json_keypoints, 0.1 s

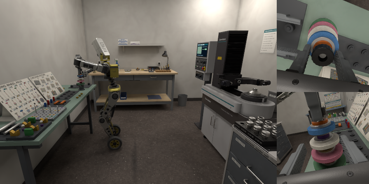R 388 -112 149, 1 100 0, 100 -1 0, 69. L 388 -45 202, 0 0 -100, 3 100 0, 48. Base. Camera -49 2057 501, -16 -95 -27, -99 17 0
{"right": {"points": [386.8, -232.5, 149.2, 343.0, -112.1, 149.1, 432.2, -112.8, 149.5]}, "left": {"points": [387.4, -44.5, 322.2, 388.7, -11.0, 202.1, 387.0, -79.0, 202.4]}, "base": [0.0, 0.0, 0.000]}

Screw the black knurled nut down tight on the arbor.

{"left": {"points": [387.8, -44.9, 322.5, 373.6, -14.3, 202.5, 402.3, -75.9, 202.6]}, "base": [-0.1, 0.2, 0.000]}
